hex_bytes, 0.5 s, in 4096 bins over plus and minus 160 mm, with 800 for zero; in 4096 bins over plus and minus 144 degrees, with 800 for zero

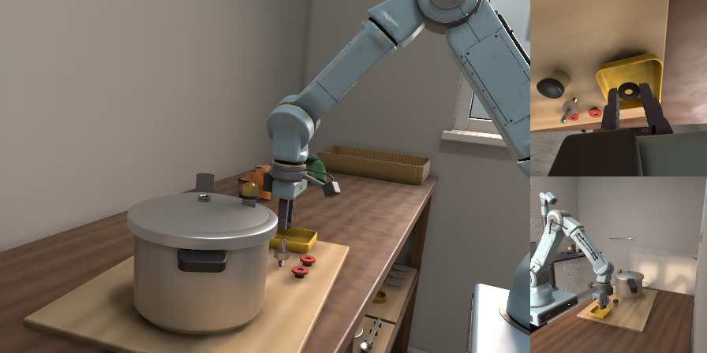R 57 275 874, -1 100 0, 33 0 94, 27. Camera 335, 2 21 98, 100 -8 0

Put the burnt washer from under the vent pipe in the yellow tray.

8057F4914800800800B4E
